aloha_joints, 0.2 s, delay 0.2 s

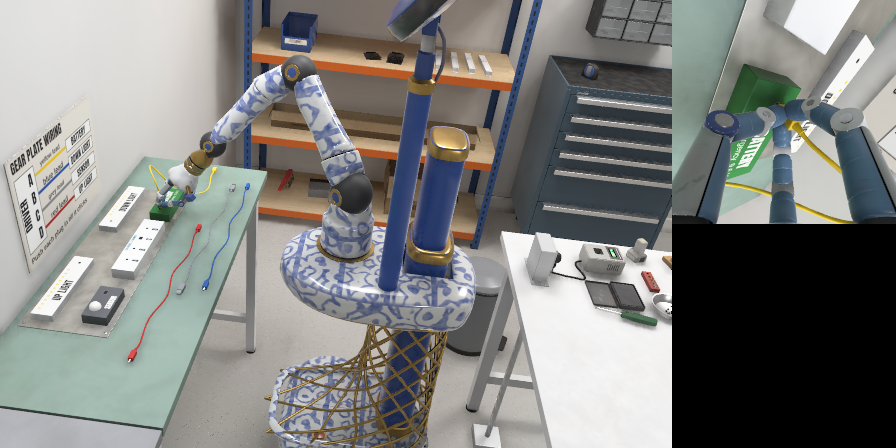R joints 47 38 34 112 -12 2 -13, 614 -123 906, 60 9 -79, 80 -3 60, 3, tips 0 -6 143, 10 3 144, -11 4 144. Torso joints 528. Base. Camera 44 1389 1895, 3 -84 -55, -99 -9 9
[0.822, 0.666, 0.595, 1.956, -0.212, 0.044, -0.227, 0.02, 0.000, -0.006, 0.143, 0.010, 0.003, 0.144, -0.011, 0.004, 0.144, 0.528, 0.000, 0.000, 0.000]

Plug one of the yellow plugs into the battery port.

[0.814, 0.673, 0.587, 1.956, -0.212, 0.037, -0.227, 0.10, -0.001, -0.002, 0.141, -0.020, -0.005, 0.121, 0.023, -0.005, 0.117, 0.528, 0.000, 0.000, 0.000]
